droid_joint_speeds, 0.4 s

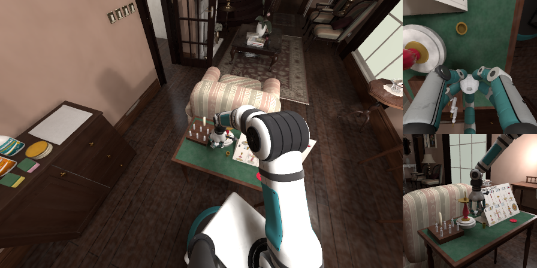R joints -55 46 94 0 40 -92, 390 471 919, 0 0 -100, -84 55 0, 29, tips 0 -22 147, 20 -6 147, 13 18 147, -14 19 147, -22 -8 146. Torso joints 771. Base. Camera -7 239 1705, 40 38 -83, 69 -73 0

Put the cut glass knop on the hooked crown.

[0.16, -0.12, -0.36, 0.01, 0.47, -0.16, 0.91, 0.000, 0.003, -0.002, 0.000, 0.000, 0.000, 0.000, 0.000, -0.003, 0.003, -0.003, 0.000, 0.000, 0.000, -0.003, 0.000, 0.000, 0.000, 0.000]
